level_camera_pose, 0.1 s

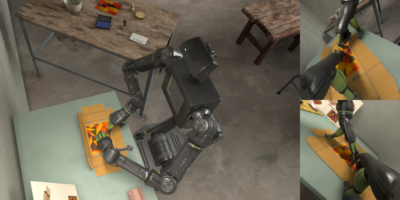R 0 1361 661, -18 97 -14, -81 -23 -54, 38, tips 16 10 112, 15 82 113, 6 43 74, -10 40 66, -21 39 59. L -31 1375 545, -3 100 1, 32 2 -95, 96, tips 15 37 105, 21 -130 107, 3 -130 108, -13 -131 105, -31 -125 84. Base. Camera 1371, 13 83 54, 99 -15 0
R500840415482597486419477446038t500500500i500500500m500500500r500500500l500500500 L492844386497600501532502405096t500500500i500500500m500500500r500500500l500500500 B500500500

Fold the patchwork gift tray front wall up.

R499841415481597486419477447036t498502501m499499500r500500501 L494848385502600494532493406096t501501499m500515509
